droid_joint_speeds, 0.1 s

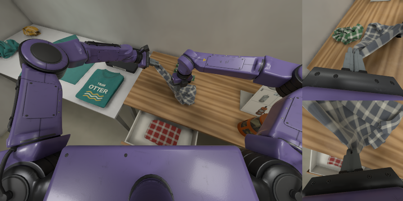R joints 108 45 66 110 72 90 24, 468 -159 1012, 1 0 -100, 20 -98 0, 3. L joints 111 14 40 72 35 -36 62, 638 -33 1051, 22 -81 -54, -91 2 -41, 5. Torso joints 825. Base. Head 0 62. Camera 114 0 1523, 47 0 -88, 0 -100 0

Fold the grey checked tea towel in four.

[0.27, 0.13, -0.01, 0.09, 0.11, 0.20, -0.69, 1.00, 0.31, 0.15, -0.02, 0.30, -0.23, -0.01, -0.36, 1.00, 0.000, 0.000, 0.000, 0.00, 0.00, 0.00]
